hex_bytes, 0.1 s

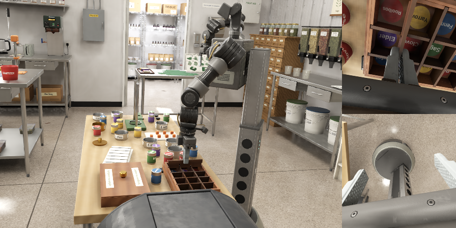R 275 242 2343, 0 100 0, 79 0 62, 110. L 96 552 1266, 0 100 0, 23 0 -97, 4. Base. Camera 625, 2 26 96, 100 -6 0

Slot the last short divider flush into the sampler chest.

80080080080080080000080380181E800800800FFF800800800
